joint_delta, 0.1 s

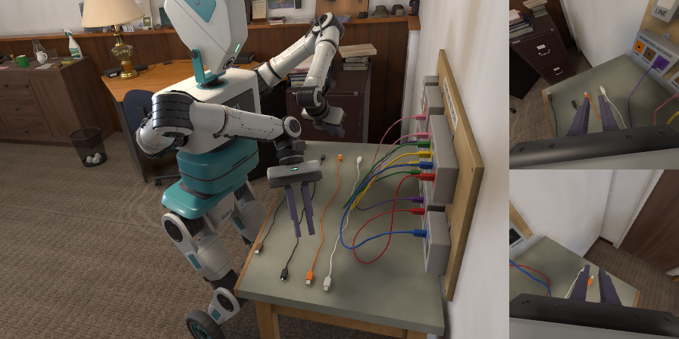R joints 125 21 -124 109 -100 86 -53, 525 -206 154, 48 -47 -74, -71 -71 -1, 22. L joints 131 27 -125 122 -73 103 -12, 353 282 165, 0 67 -74, 100 0 1, 22. Torso joints 289. Base. Camera 921 -790 769, -58 63 -52, 78 62 -11

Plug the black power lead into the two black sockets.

R482480495486534541576500 L493546469551519491588500 B500500500
